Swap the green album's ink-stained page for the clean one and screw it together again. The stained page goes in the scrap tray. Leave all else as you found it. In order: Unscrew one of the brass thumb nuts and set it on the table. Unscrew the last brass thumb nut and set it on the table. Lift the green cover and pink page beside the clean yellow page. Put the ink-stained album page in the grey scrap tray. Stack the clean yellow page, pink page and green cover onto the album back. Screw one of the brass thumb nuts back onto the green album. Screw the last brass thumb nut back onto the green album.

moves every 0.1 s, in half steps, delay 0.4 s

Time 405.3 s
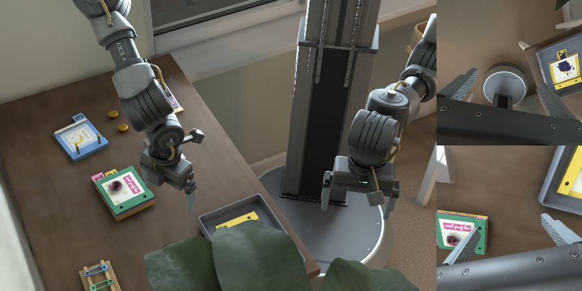C546 R469778477500600500585500448110e442672518 L567752447500600500402500518110e611710509

R447500510500416500500
R460500509500438500500
R477500505500462500500
hold
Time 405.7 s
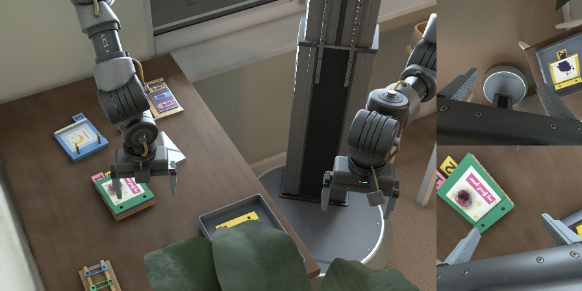C546 R456778480500600500599500517110e437666519 L567752447500600500402500518110e611710509

hold
hold
hold
hold
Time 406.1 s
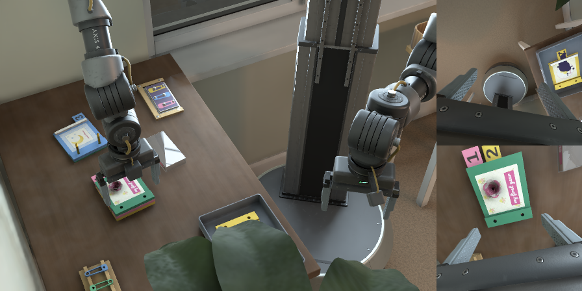C546 R449778482500600500585500553110e435662520 L567752447500600500402500518110e611710509

R500506500
R500516500
R500532500500498500500
R500546500
R500554500
R501552497
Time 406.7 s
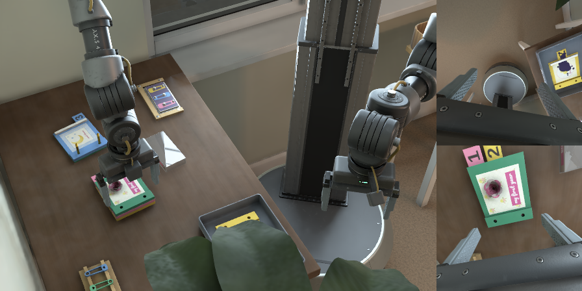C546 R449779482500600500585500553110e435662520 L567752447500600500402500518110e611710509

R500540500
R500526500
R500514500
hold
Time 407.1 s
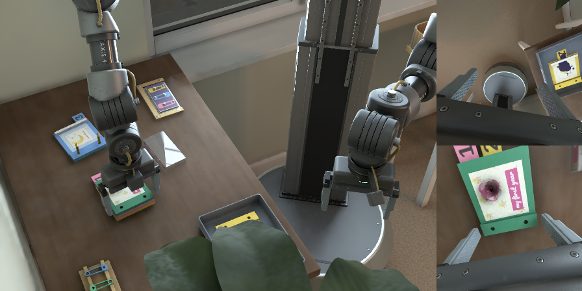C546 R449788482500600501584500553110e439668518 L567752447500600500402500518110e611710509

hold
R500498500500500500482
hold
hold
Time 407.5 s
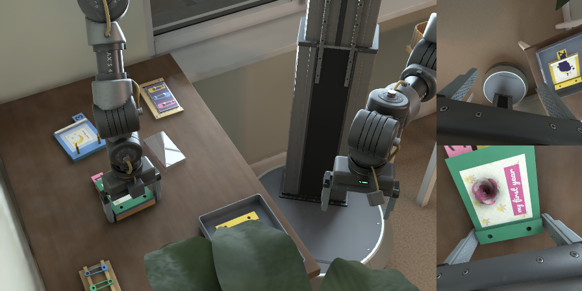C546 R449793481500600500584500554110e443673517 L567752447500600500402500518110e611710509

hold
hold
hold
hold
hold
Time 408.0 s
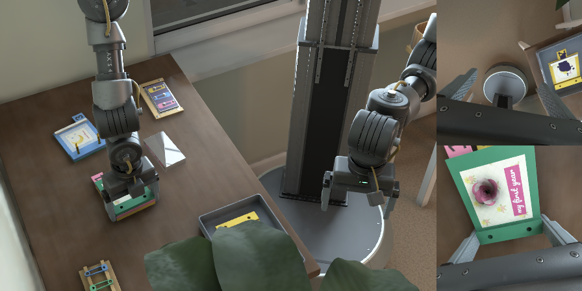C546 R449793481500600500584500554100e443673517 L567752447500600500402500518110e611710509

R500490500
R500476500
R500456500
R499440506
R487434518
R474440538500498500500
R456456564
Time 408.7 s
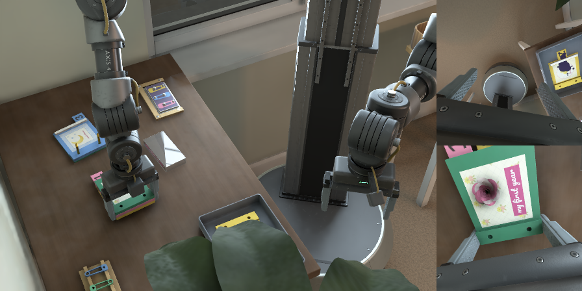C546 R449791481500600500585500553100e442671518 L567752447500600500402500518110e611710509

R440470584500496500500
R431484599500496500500
R429490605500494500500
R428494606
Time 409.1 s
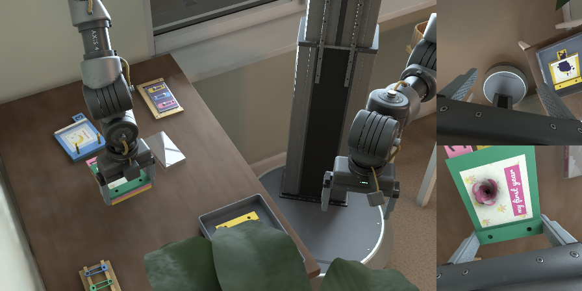C546 R447779485500600500584500554100e433662522 L567752447500600500402500518110e611710509

R428494603502496499500
R432494598502496499500
R437492590500496500500
R451494572
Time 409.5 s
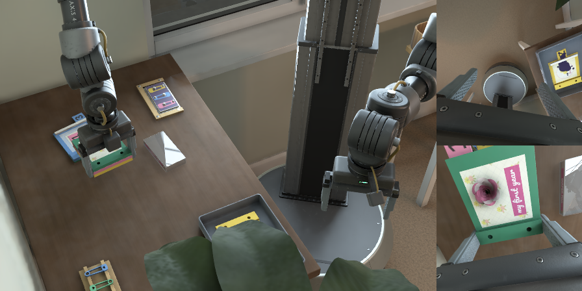C546 R434775503500600500583500556100e422656538 L567752447500600500402500518110e611710509

R468496549501498502500
R485496521
hold
R500498500
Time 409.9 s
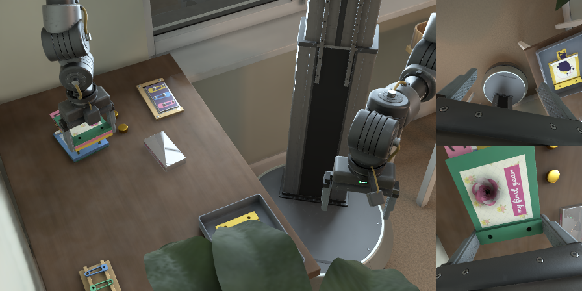C546 R420774522500600500581500559100e417651553 L567752447500600500402500518110e611710509

hold
hold
R502504499500498500500
R503512498
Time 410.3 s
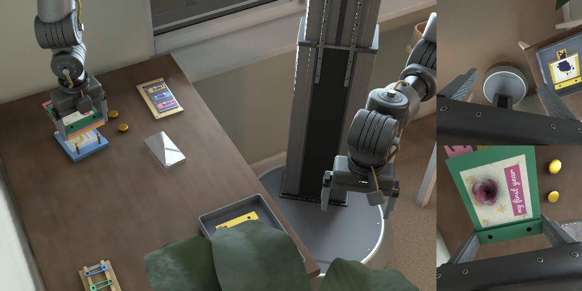C546 R416773528500600500581500559100e416649558 L567752447500600500402500518110e611710509

R504522495500498500500
R502528496500498500500
R501530497
R501528502
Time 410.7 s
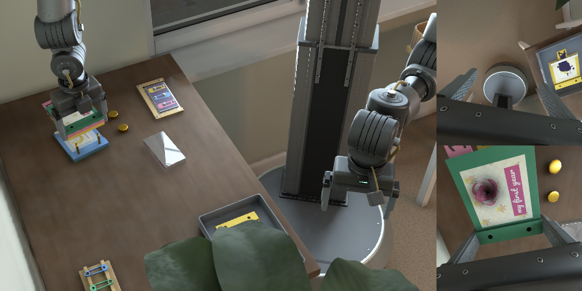C546 R416774528500600500580500560100e416649558 L567752447500600500402500518110e611710509

R500518500
R500510500e504506488
R502504499
hold
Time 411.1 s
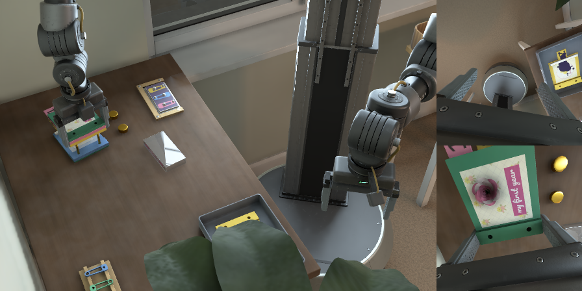C546 R416779527500600500579500561100e417653555 L567752447500600500402500518110e611710509

hold
hold
R497498499
R495500496
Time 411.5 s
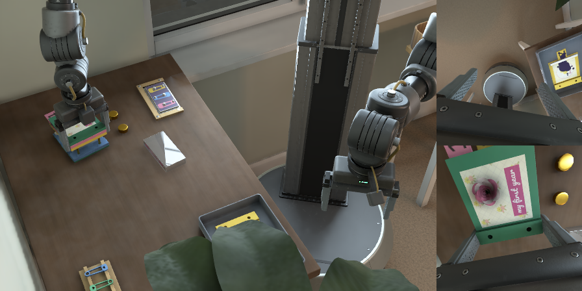C546 R416782527500600500580500561100e418655553 L567752447500600500402500518110e611710509

R495504496
R498506497
R500506500
R498508501
R498512501
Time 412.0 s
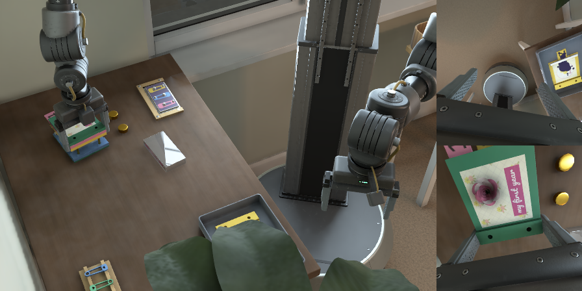C546 R416782527500600500580500561100e418655553 L567752447500600500402500518110e611710509

R499514503
R500498500
hold
hold
